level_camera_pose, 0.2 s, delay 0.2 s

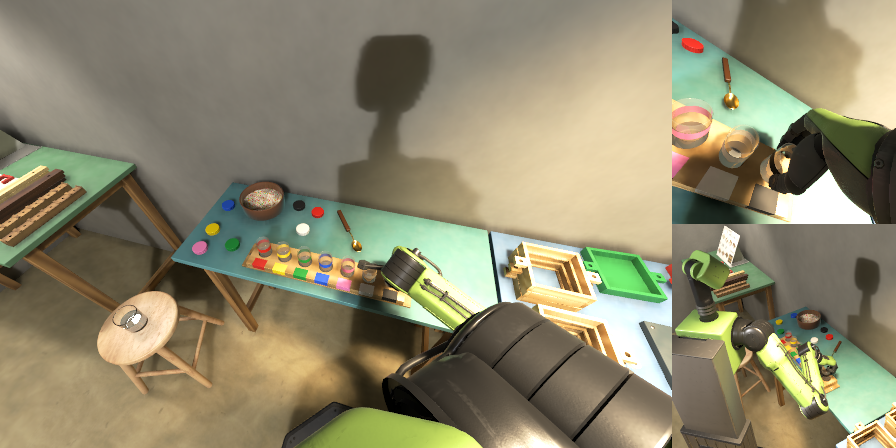R 162 636 367, 1 100 0, 40 0 92, 33, tips 16 19 124, 23 67 125, 7 67 125, -11 43 56. Base. Head -30 49. Camera 702, 0 75 66, 100 0 0
R540659342501600500540500592033t500500500i500500500m500500500r500500500 B500500500 E500500

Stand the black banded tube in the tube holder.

R540661342500600500536499593018t501515497i499493498m500493497
